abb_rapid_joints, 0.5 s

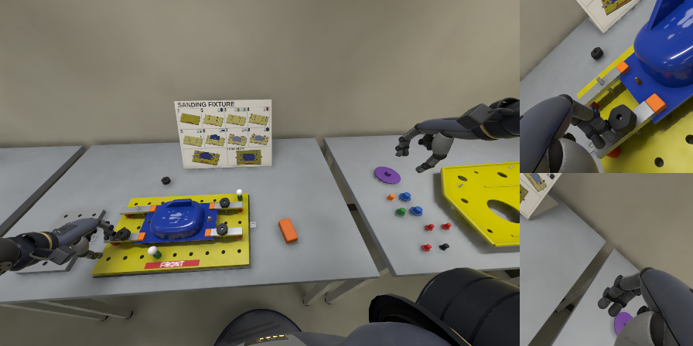R joints 136 109 -102 125 83 -90 21, 361 -466 304, 0 0 -100, 100 -9 0, 44, tips 15 17 124, 24 77 125, 6 76 125, -10 40 66, -21 39 60. L joints 54 91 -76 123 61 -37 29, 434 369 87, 0 -1 -100, -97 26 0, 33, tips 15 -19 124, 23 -67 124, 5 -69 124, -10 -40 66, -21 -39 59. Torso joints 737. Base. Head -14 46. Camera 127 -16 599, 67 -17 -72, -24 -97 0
T_ROB_R: MoveAbsJ [136.3,109.1,-101.7,125.4,82.9,-90.3,20.7], vmax, fine, tool0;
T_ROB_R: g_MoveTo 44.1;
T_ROB_R: Set_thumb [14.8,17.3,124.4];
T_ROB_R: Set_index [23.9,76.6,125.2];
T_ROB_R: Set_middle [5.8,76.1,125.5];
T_ROB_R: Set_ring [-9.8,40.4,66.0];
T_ROB_R: Set_little [-21.0,38.7,59.9];
T_ROB_L: MoveAbsJ [54.1,91.3,-75.6,122.9,60.6,-37.4,29.4], vmax, fine, tool0;
T_ROB_L: g_MoveTo 33.3;
T_ROB_L: Set_thumb [15.1,-19.4,124.5];
T_ROB_L: Set_index [22.7,-66.8,124.3];
T_ROB_L: Set_middle [4.9,-68.6,124.0];
T_ROB_L: Set_ring [-9.8,-40.2,65.8];
T_ROB_L: Set_little [-21.0,-38.7,59.2];
Set_torso [736.8];
Set_base [0.0,0.0,0.0];
Set_head [-13.7,46.1];

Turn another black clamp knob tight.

T_ROB_R: MoveAbsJ [136.3,109.3,-101.6,125.2,83.0,-90.4,20.4], vmax, fine, tool0;
T_ROB_R: g_MoveTo 43.8;
T_ROB_R: Set_thumb [14.5,16.7,124.4];
T_ROB_R: Set_index [23.9,77.0,125.2];
T_ROB_R: Set_middle [5.8,76.8,125.4];
T_ROB_R: Set_ring [-9.9,39.8,65.3];
T_ROB_R: Set_little [-20.7,38.6,59.9];
T_ROB_L: MoveAbsJ [54.7,85.7,-74.0,122.1,57.3,-42.3,33.8], vmax, fine, tool0;
T_ROB_L: g_MoveTo 41.7;
T_ROB_L: Set_index [23.6,-75.7,125.2];
T_ROB_L: Set_middle [6.4,-74.3,125.2];
T_ROB_L: Set_ring [-9.8,-40.3,65.9];
T_ROB_L: Set_little [-20.7,-38.7,59.2];
Set_base [0.2,0.0,-0.1];
Set_head [-13.6,46.1];
